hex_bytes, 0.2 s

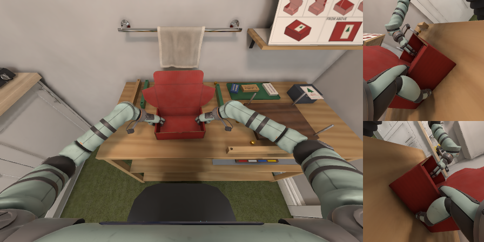R 108 566 383, -13 97 22, -99 -15 4, 3, tips 11 28 104, 17 43 104, 5 45 104. L -131 565 371, 7 98 21, -99 9 -13, 13, tips 14 -32 103, 18 -57 105, 3 -59 104. Base. Head 0 50. Camera 584, 0 82 58, 100 0 0

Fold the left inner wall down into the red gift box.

7FF7FC800800800800FE68008008008008008008008008007FF7F181378D7FB818FFF800800800800800800800800800800800800800800
